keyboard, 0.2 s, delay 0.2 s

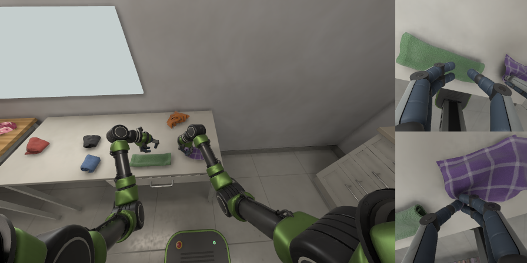R -72 751 478, 1 100 0, 98 -1 -22, 0, tips 0 -6 145, 12 5 147, -12 6 146. L -272 677 462, 9 97 20, 94 -15 32, 22, tips 0 20 146, 12 -19 146, -12 -18 146. Base. Head -3 49. Camera 1600, 0 75 66, 100 0 0

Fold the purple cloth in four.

R> a16 f1 s1
